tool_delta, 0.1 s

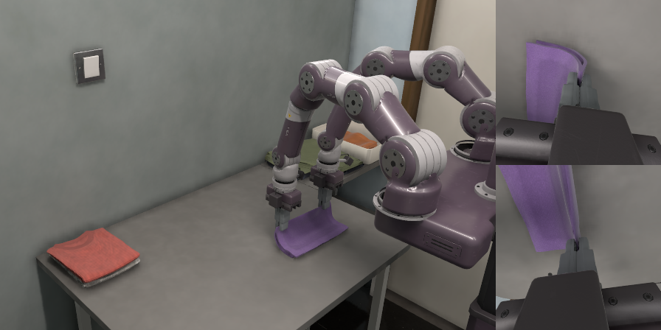R 262 817 1441, 0 100 -1, -71 1 71, 4. L 120 815 1308, 0 100 0, -70 0 71, 5. Base. Camera 1667, 1 43 90, 100 -2 0

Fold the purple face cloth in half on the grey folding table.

R500511511500500500496 L499511511500500500501 B500500500
